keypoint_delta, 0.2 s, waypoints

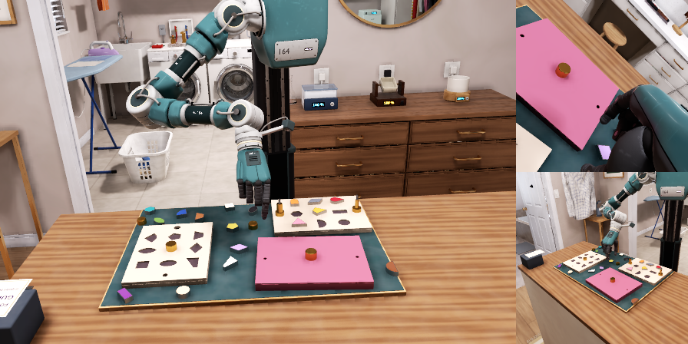R -13 504 975, 1 100 0, 14 0 -99, 35, tips 15 12 124, 15 81 126, 7 43 74, -10 40 66, -22 39 59. Base. Camera 1495, -2 39 92, 100 4 0

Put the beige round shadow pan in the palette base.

R458501452515500504484500495t500500500i500500500m500501499r500500500l501500500 B500500500
